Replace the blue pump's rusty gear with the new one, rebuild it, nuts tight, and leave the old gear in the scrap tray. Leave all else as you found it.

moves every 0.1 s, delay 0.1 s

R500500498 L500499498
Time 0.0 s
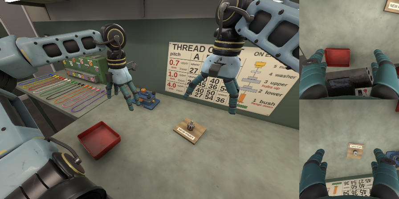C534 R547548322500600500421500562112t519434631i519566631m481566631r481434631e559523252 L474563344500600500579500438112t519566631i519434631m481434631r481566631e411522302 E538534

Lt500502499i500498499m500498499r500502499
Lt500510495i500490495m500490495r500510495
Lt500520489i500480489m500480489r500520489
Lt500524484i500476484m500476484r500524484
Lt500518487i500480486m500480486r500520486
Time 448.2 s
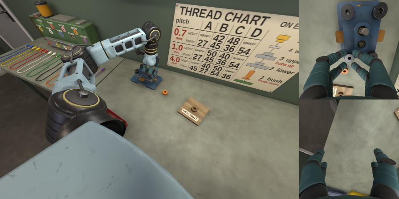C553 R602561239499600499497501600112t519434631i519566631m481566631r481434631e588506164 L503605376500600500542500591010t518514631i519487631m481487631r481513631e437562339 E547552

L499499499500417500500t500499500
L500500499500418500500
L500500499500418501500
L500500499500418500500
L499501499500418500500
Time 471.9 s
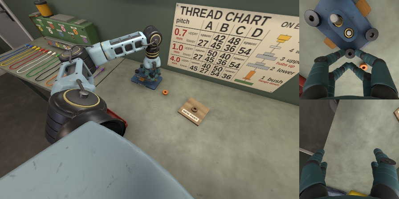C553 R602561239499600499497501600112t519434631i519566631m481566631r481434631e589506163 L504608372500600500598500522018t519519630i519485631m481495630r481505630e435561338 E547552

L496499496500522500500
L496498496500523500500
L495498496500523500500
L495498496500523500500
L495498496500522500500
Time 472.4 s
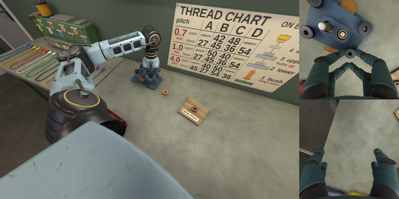C553 R602561239499600499497501600112t519434631i519566631m481566631r481434631e589506163 L502608372500600500600500491018t519519630i519485631m481495630r481505630e434560337 E547552

L495498496500522500500
L495498497500522500500
L495498497500522500500
L495498497500523500500
L495498497500523500500t499475489i501537476
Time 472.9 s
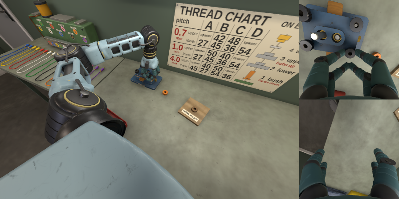C553 R602561239499600499497501600112t519434631i519566631m481566631r481434631e588506163 L501608372500600500593500462018t519519630i519485631m481495630r481505630e432559337 E547552

L495498497500522500500i501537476
L496499497500516500500i501537476
L497499497i502538476
Li502537476
Li502537476
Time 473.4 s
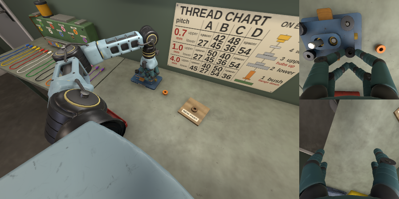C553 R602561239499600499497501600112t519434631i519566631m481566631r481434631e588506163 L500608372500600500582500442018t519519630i519485631m481495630r481505630e432559337 E547552

Li502537476
Li502537476
L499499498500500500500i502537476
Li502537476
Li502537476
Li502537476
L499499498i502537475
Li502537475
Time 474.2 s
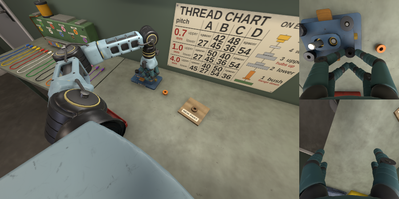C553 R602561239499600499497501600112t519434631i519566631m481566631r481434631e589506164 L500608373500600500581500442018t519519630i519485631m481495630r481505630e432559337 E547552

Lr500468475
L499499498m500531475r500469475
Lt499477490i500536477m500529477r500471477
Lt500488496i500519492m500514491r500486491
Lt500501500i500499500m500496500r500504500
Lt500502500i500498500m500494501r500506501
Lt500504500i500496500m500492501r500508501
Lt500507500i500493500m500483501r500516501
Lt499508501m500484501r500516501
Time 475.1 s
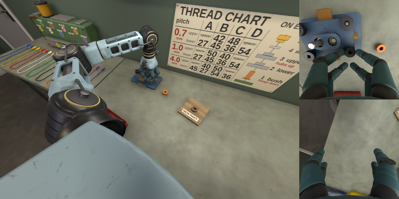C553 R602561239499600499497501600112t519434631i519566631m481566631r481434631e589506164 L500608373500600500581500442028t519525631i519480631m481486630r481514631e433559337 E547552

Lt499502501
Lt500496500m500495500r500506500
L500497498t500495500r500502500
L499493497t500498500i500502500r500499500
L498489497t500488500i500511500m500511500r500489500
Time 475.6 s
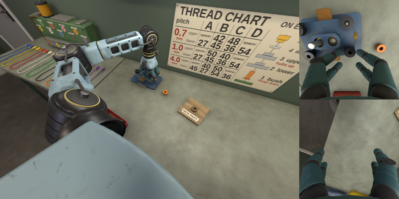C553 R602561239499600499497501600112t519434631i519566631m481566631r481434631e589506164 L500607372500600500581500442032t519524631i519476631m481475631r481525631e433559337 E547552

L498488498
L499488499t500494500i500506500m500510500r500493500
L499490499t500501500m500502500
L501489499500486500500t500510500i500491500m500491500r500508500
L504487500500463500500
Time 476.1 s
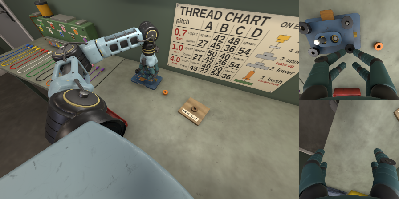C553 R602561239499600499497501600112t519434631i519566631m481566631r481434631e589506164 L500603372500600500581500442016t519517631i519484631m481485631r481516631e432558337 E547552

L507487500500443500500
L510489501500431500500
L512493501500426500500
L513497501500425500500
L512505501500426500500
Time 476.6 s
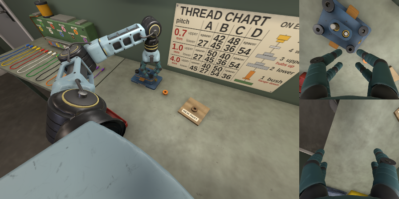C553 R602561239499600499497501600112t519434631i519566631m481566631r481434631e589506164 L503600373500600500599500517033t519525631i519476632m481475631r481524631e436560339 E547552

L510514500500430500500
L507521500500445500500
L503523500500465500500t500498500i500502500m500501500r500498500
L501518499t500494500i500506500m500505500r500495500
L500511499r500495500
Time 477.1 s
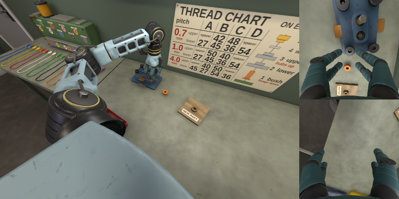C553 R602561239499600499497501600112t519434631i519566631m481566631r481434631e589506164 L507606373500600500558500582029t519523631i519478632m481477631r481523631e439563339 E547552

Lt500494500i500506500m500505500r500495500
Lt500500499i500506500m500505500r500495500
Li500503500m500505500r500495500
Li500501499m500505500r500495500
Lm500505500r500495500
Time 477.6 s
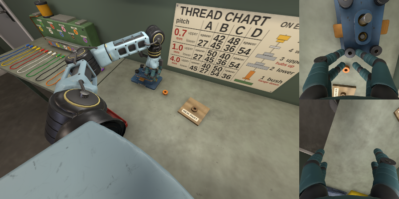C553 R602561239499600499497501600112t519434631i519566631m481566631r481434631e589506164 L507608373500600500557500582023t519522631i519483632m481484631r481515631e439564339 E547552

Lt500500501m500505500r500495500
Lm500505500r500495500
Lm500505500r500495500
Lt500500499m500505500r500495500
Lt500500499m500505500r500495500
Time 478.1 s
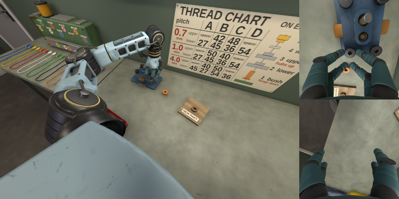C553 R602561239499600499497501600112t519434631i519566631m481566631r481434631e589506164 L507608373500600500557500582024t519522632i519482631m481490631r481509631e439564339 E547552

Lt500498500m500503500r500498500
Lt500488496i500516494m500514492r500485492
Lt500478491i500529485m500527482r500473481
Lt500473487i500537477m500533474r500466473
Lt500475488r500467474
Lm500532476r500468475
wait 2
L499498497501507500500
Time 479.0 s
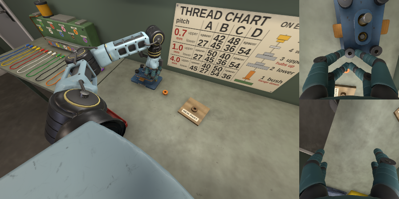C553 R602561239499600499497501600112t519434631i519566631m481566631r481434631e589506164 L507608373500600500557500582019t519519630i519484630m481495630r481504630e439564339 E547552

L498498497501514500500
L497498496501519500500
L497498496500521500500
L497498496500522500500
L497498495500523500500
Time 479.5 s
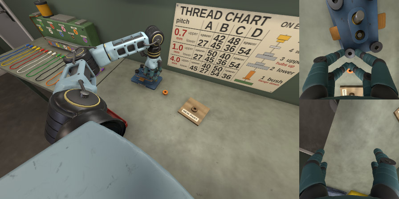C553 R602561239499600499497501600112t519434631i519566631m481566631r481434631e589506164 L506608373500600500574500568018t519519630i519485630m481495630r481504630e438563339 E547552

L497498495500523500500
L497498495500523500500
L497498495500523500500
L497498495500522500500
L498498495500518500500
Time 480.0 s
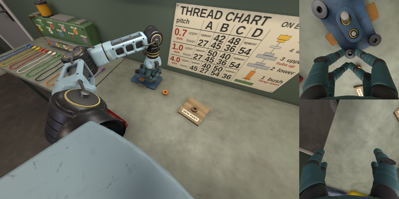C553 R602561239499600499497501600112t519434631i519566631m481566631r481434631e589506163 L505608372500600500590500543018t520519630i519485630m481495630r481504630e436562338 E547552

L498498495500514500500
L499498495500511500500
L499498495500509500500
L500498497500498500500
hold
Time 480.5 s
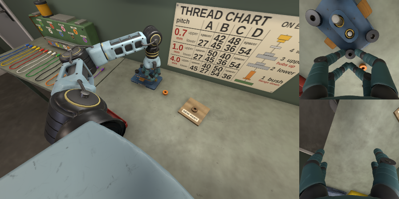C553 R602561239499600499497501600112t519434631i519566631m481566631r481434631e589506163 L504608372500600500595500530017t520519630i519486630m481495630r481504630e436562337 E547552

Li501534479
L501498496
Li501534479
L500498498i501534479
Li501534479
Li501534479
Li502534479
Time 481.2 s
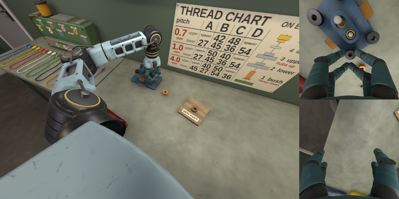C553 R602561239499600499497501600112t519434631i519566631m481566631r481434631e589506163 L504608373500600500594500534016t519519630i519486630m481495630r481504630e436562338 E547552

L500499498i502534479
Li502534479
Lm500531476
Lm500530476r500469475
Lt499479491i500529483m500526480r500474480
Lt500491497i500513494m500510493r500490493
Lt500501500i500499500m500496500r500504500
Lt500503500i500497500m500493501r500507501
Lt500504500i500496500m500492501r500508501
Lt500508500i500493500m500483501r500518501
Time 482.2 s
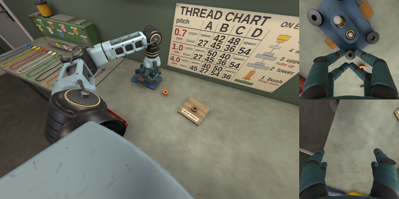C553 R602561239499600499497501600112t519434631i519566631m481566631r481434631e589506164 L504608373500600500594500534021t519521630i519484630m481492629r481508630e436562338 E547552

Lt500509501i500492501m500485501
Lt500503501i500495501
Lt500497500
L500493498t500495500m500499500
L501485496
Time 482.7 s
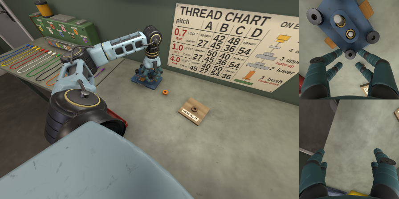C553 R602561239499600499497501600112t519434631i519566631m481566631r481434631e589506164 L504608373500600500594500534034t519527631i519476631m481475631r481525631e436562339 E547552

L504479493r500499500
L510477490t500497500i500502500m500502500r500498500
L520483483t500496499i500508498m500506499r500494499
L530491476t500498500i500501500m500501500r500499500
L538505470t500493498i500511496m500511497r500489497
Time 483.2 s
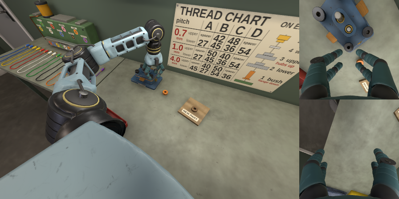C553 R602561239499600499497501600112t519434631i519566631m481566631r481434631e589506164 L508601369500600500594500534026t519522630i519480630m481478630r481523630e440563340 E547552

L542516468t500500501i500498501m500500501r500500501
L537526471i500497501
L529531477
L518531484
L510527491
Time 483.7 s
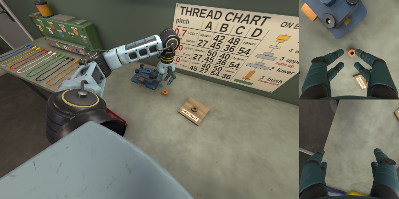C553 R602561239499600499497501600112t519434631i519566631m481566631r481434631e588506164 L522609359499600500594501534026t519521631i519479631m481479631r481522631e449569341 E547552

L504519495
hold
L500504498
hold
hold
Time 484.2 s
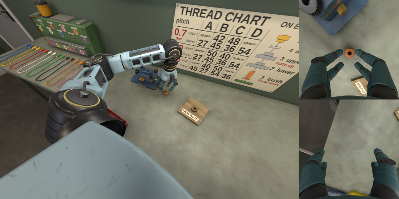C553 R602561239499600499497501600112t519434631i519566631m481566631r481434631e589506164 L524615357500600500594500534027t519521631i519478631m481478631r481522631e450571341 E547552

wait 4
L499500500
hold
hold
hold
L500510499
L501520499501501500500
L501525499
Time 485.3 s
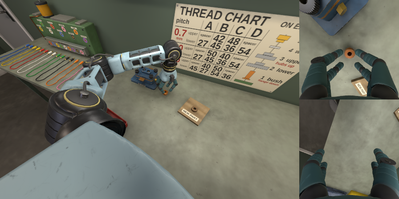C553 R602561239499600499497501600112t519434631i519566631m481566631r481434631e589506164 L524618357500600500594500534027t519521631i519478631m481478631r481522631e450572341 E547552

L501523500
L500516500
hold
hold
Lt500494500i500505500m500505500r500495500
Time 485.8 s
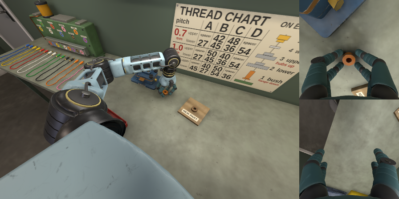C553 R602561239499600499497501600112t519434631i519566631m481566631r481434631e589506164 L524624358500600500594500533027t519521631i519478631m481478631r481522631e450573340 E547552

hold
Lt500494500i500505500m500505500r500494500
Lt500494500i500505500m500506500r500494500
Lt500494500i500505500m500505500r500495500
Lt500494500i500505500m500505500r500494500
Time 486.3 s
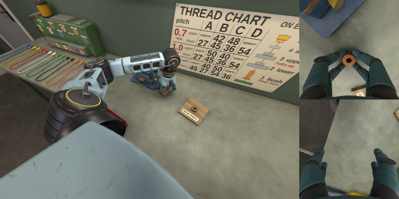C553 R602561239499600499497501600112t519434631i519566631m481566631r481434631e589506164 L524624358500600500594500533012t519513631i519485631m481485631r481515631e450573340 E547552

Lt499499500i500505500m500501500r500494500
Lt499498499i500502499m500502499r500498499
Lt500492496i500510495m500511495r500491495
Lt500486493i500518491m500521490r500483491
Lt500483492i500524488m500525487r500477488
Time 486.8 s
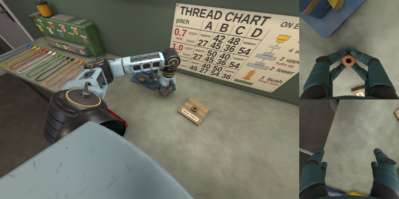C553 R602561239499600499497501600112t519434631i519566631m481566631r481434631e589506164 L524624358500600500594500533004t519509630i519488630m481489630r481510630e450573340 E547552

L500495499i500522489
L500491499t499489495i500517491m500518491r500482491
L499486499t498494497i500513494m500514493r500486493
L499484499t498494497
L499487499
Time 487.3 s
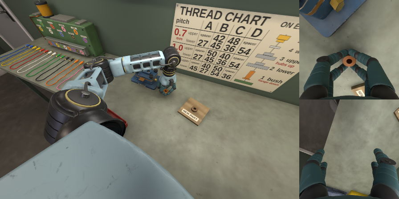C553 R602561239499600499497501600112t519434631i519566631m481566631r481434631e589506164 L524621358500600501594500533000t520505629i519491630m481490630r481510630e450572340 E547552

Lt498492496i500516493m500516492r500483492
L500496499t498490495i500518491m500519490r500480490
L500498499t498489494i500520489m500521489r500478488
hold
Lm500520489
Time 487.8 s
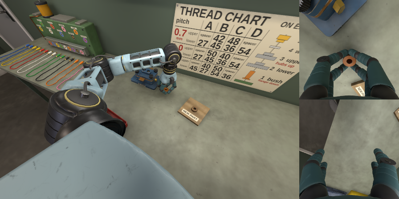C553 R602561239499600499497501600112t519434631i519566631m481566631r481434631e589506164 L524619358500600500594500533000t520505629i519491630m481491630r481510630e450572340 E547552

L499498499r500478489
L498490501
L495481503
L490471509
L483464516500499500500
L474459525
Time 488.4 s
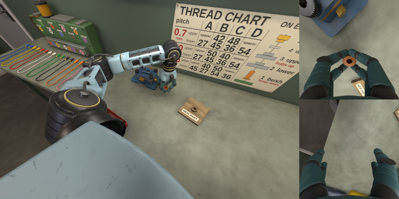C553 R602561239499600499497501600112t519434631i519566631m481566631r481434631e589506164 L523615359500600500594500533000t520505629i519491629m481491630r481510630e449570341 E547552

L466456533
L459458540
L455461544t498493497r500477488
L453467546500500500500m500515492
L453474546
